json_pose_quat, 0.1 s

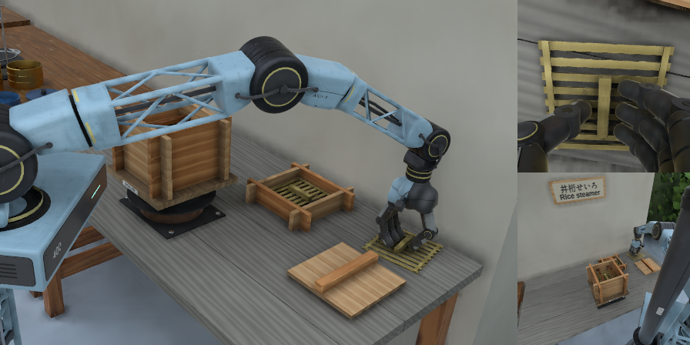R 867 422 29, 0 0 -100, -82 57 0, 28, tips 0 -27 176, 30 25 178, 0 24 178, -30 25 178. Base. Camera 535 -851 847, -3 89 -46, 100 7 6
{"arm": {"position": [0.867, 0.422, 0.029], "rotation": [0.002, 0.464, -0.886, 0.001], "gripper": 0.028, "thumb": [0.000, -0.027, 0.176], "index": [0.030, 0.025, 0.178], "middle": [0.000, 0.024, 0.178], "ring": [-0.030, 0.025, 0.178]}, "base": [0.000, 0.000, 0.000]}

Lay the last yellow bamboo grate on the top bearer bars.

{"arm": {"position": [0.867, 0.423, 0.026], "rotation": [0.000, 0.464, -0.886, 0.000]}}
